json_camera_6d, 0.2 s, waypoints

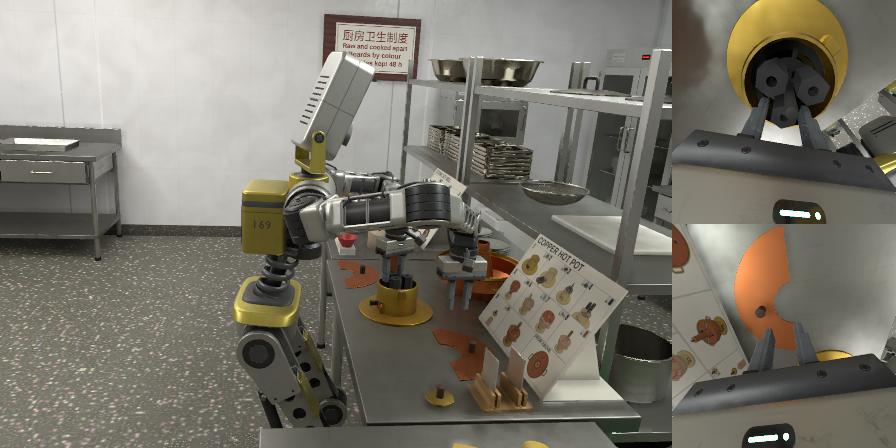R 304 200 1403, -5 96 27, -99 0 -16, 28. L 168 155 1669, -6 96 26, -81 11 -57, 42. Base. Camera 690, 5 -96 -27
{"right": {"position": [0.304, 0.200, 1.403], "rotation": [0.151, 0.271, -0.951, -0.987, -0.004, -0.158], "gripper": 0.028}, "left": {"position": [0.168, 0.155, 1.669], "rotation": [0.580, 0.246, -0.777, -0.813, 0.110, -0.572], "gripper": 0.042}, "base": [0.000, 0.000, 0.000]}

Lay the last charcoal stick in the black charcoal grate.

{"right": {"position": [0.304, 0.200, 1.403], "rotation": [0.151, 0.271, -0.951, -0.987, -0.003, -0.158], "gripper": 0.028}, "left": {"position": [0.168, 0.155, 1.669], "rotation": [0.580, 0.246, -0.777, -0.813, 0.114, -0.571], "gripper": 0.042}, "base": [0.000, 0.000, 0.000]}
